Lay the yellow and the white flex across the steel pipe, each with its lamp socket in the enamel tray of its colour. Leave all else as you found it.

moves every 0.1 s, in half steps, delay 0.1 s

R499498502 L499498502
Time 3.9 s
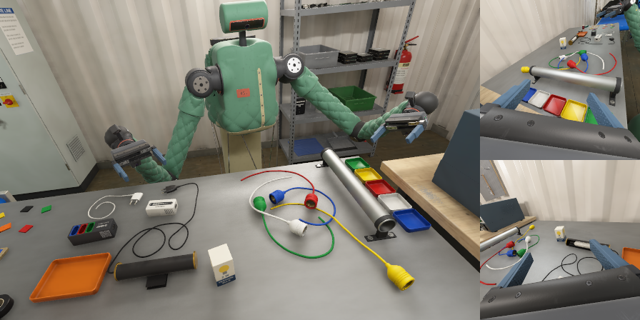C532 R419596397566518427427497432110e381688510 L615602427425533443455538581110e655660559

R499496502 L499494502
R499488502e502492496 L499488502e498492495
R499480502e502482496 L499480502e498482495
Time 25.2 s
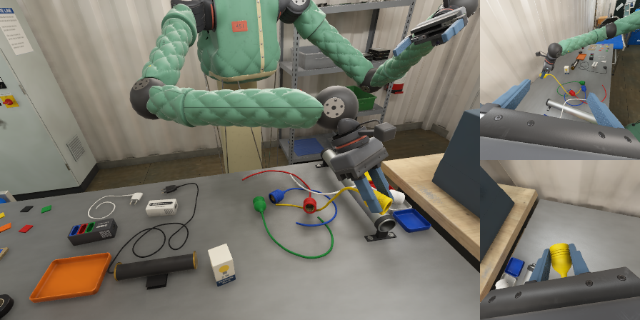C532 R562585339539577450421500439035e427547422 L615529427425533443455538581110e655588559

R472432584505470504500
R482454596505472504500
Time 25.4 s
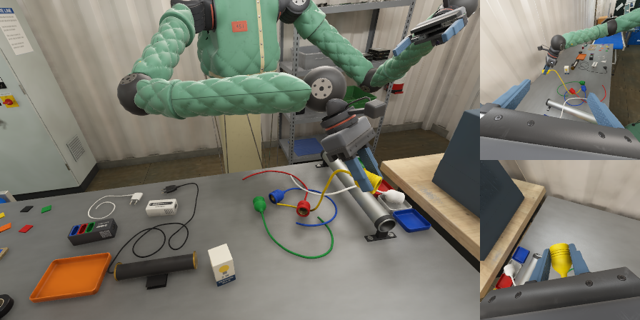C532 R559577347543579455428500431035e420544422 L615529427425533443455538581110e656588559

R491470606505470504500
R498488614505470504500
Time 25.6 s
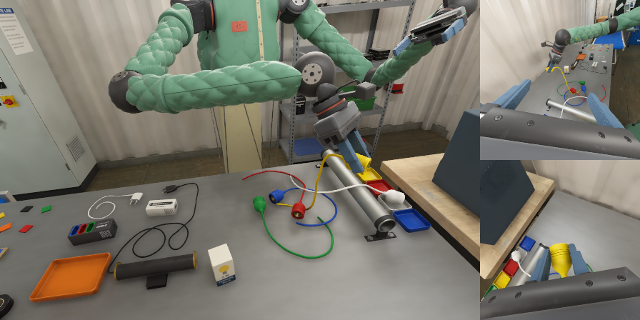C532 R557573357546580461435500424035e414542422 L615529427425533443455538581110e656588559

R500502615504470506500
R506514615504470506500
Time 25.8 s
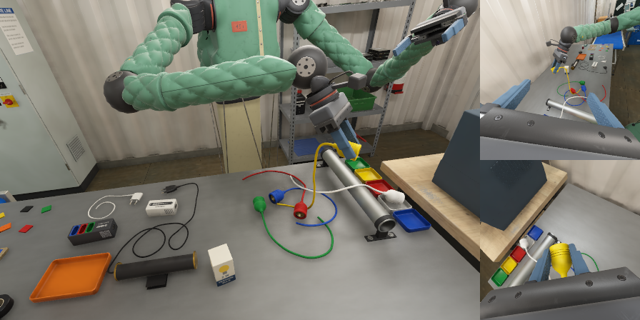C532 R557572369548581467444499417035e411542423 L615529427425533443455538581110e656588559

R511518615505468504500
R514522612505470504500e506510502
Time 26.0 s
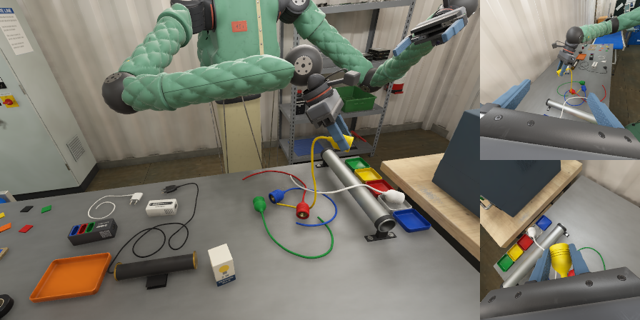C532 R558574381550582473453499412035e409543424 L615529427425533443455538581110e656588559

R518526609504470506500
R524528605502470505500
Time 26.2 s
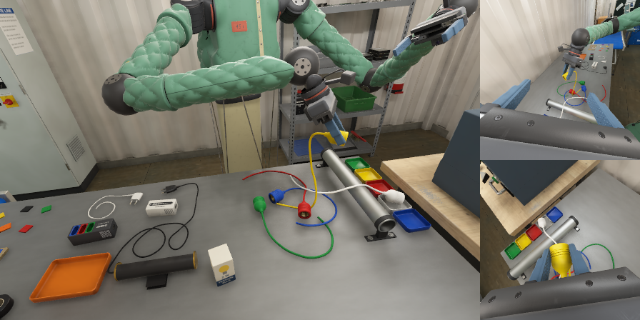C532 R560577393551584479463500407035e408544424 L615529427425533443455538581110e656588559

R529534603502472505500
R538538596502474505500
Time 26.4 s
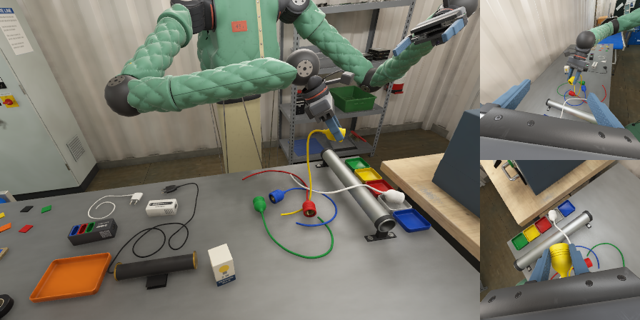C532 R563581403551585485473500404035e409545424 L615529427425533443455538581110e655588559

R551542586502474505500
R565552568502474505500
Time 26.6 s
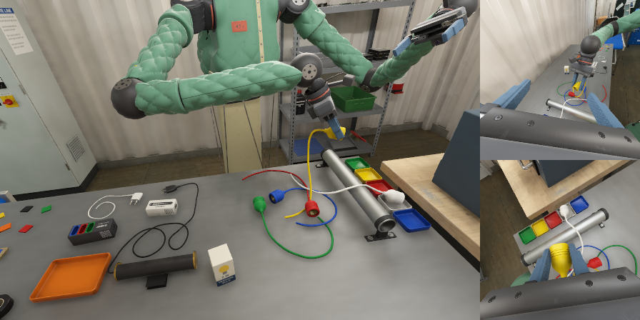C532 R568585413550586491482500402035e413547425 L615529427425533443455538581110e656588559

R571558547500476504500
R572566536500478504500
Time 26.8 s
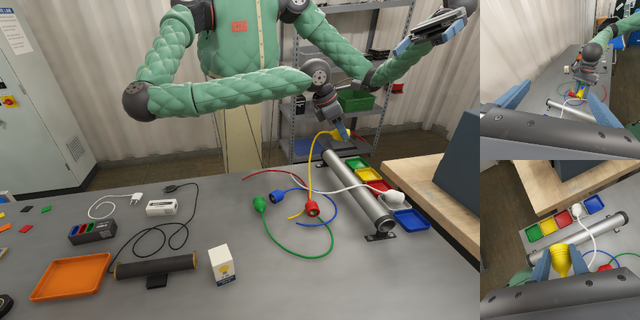C532 R575591419549587496491500400035e420550424 L615529427425533443455538581110e655588559

R566570529499480502500
R558572526499482502500
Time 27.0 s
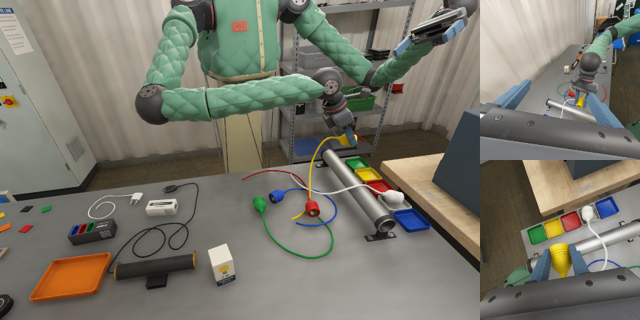C532 R583599422548588500499500400035e428553425 L615529427425533443455538581110e655588559

R547570522499486502500e565526510
R534560516499492502500
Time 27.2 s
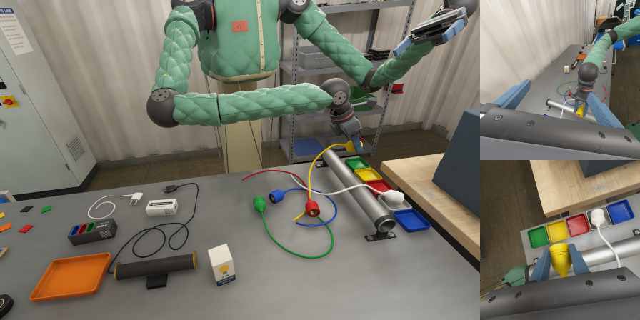C532 R589607425547588503506500400035e435557426 L615529427425533443455538581110e655588559

R526546511
R518532509
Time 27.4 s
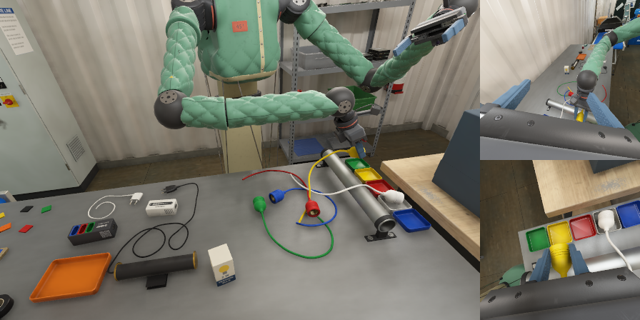C532 R593613426546589504508500400035e440559426 L615529427425533443455538581110e656588559

R510522506
hold
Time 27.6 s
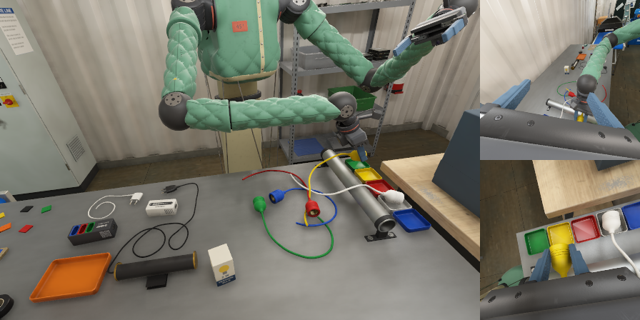C532 R595617427546589504508500400035e443561427 L615529427425533443455538581110e656588559

R499500502
hold
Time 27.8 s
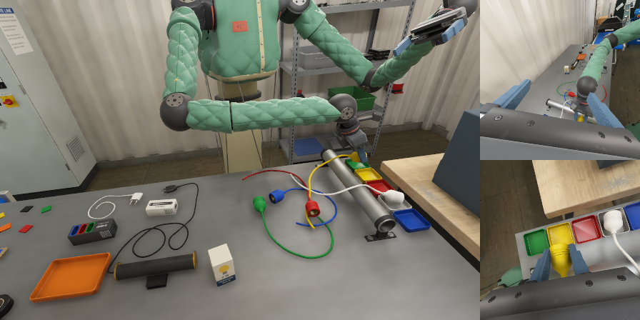C532 R595618427546588504508500400035e443562428 L615529427425533443455538581110e656588559

hold
R516506502
R537518505
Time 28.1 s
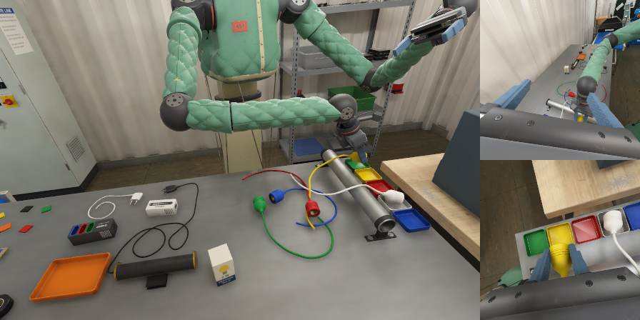C532 R595618427547588504508500400035e443562428 L615529427425533443455538581110e656588559

R552532506
R552540504
